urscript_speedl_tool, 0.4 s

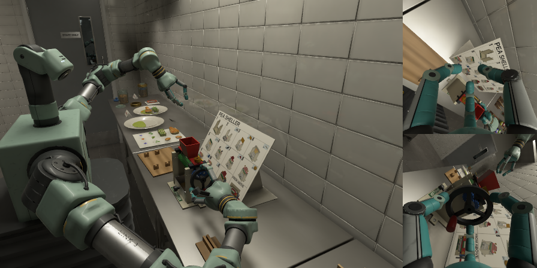R 0 473 758, -42 5 90, 77 -51 39, 84, tips 0 -51 147, 43 24 146, -43 25 146. L -99 290 1164, 55 82 12, 76 -56 32, 36, tips 0 26 147, 22 -13 147, -22 -13 146. Base. Camera 618, -1 37 93, 100 2 0

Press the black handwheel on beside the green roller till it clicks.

speedl(in_tool([-0.004, -0.004, 0.004, -0.03, 0.05, 0.03]), a=5) # right
rq_move(130) # right
set_thumb([0.000, 0.000, 0.000]) # right
set_index([0.000, 0.000, 0.000]) # right
set_middle([0.000, 0.000, 0.000]) # right
speedl(in_tool([0.001, 0.000, 0.000, 0.00, 0.00, 0.00]), a=5) # left
rq_move(191) # left
set_thumb([0.000, 0.000, 0.000]) # left
set_index([0.000, 0.000, 0.000]) # left
set_middle([0.000, 0.000, 0.000]) # left
set_base([0.000, 0.000, 0.000])
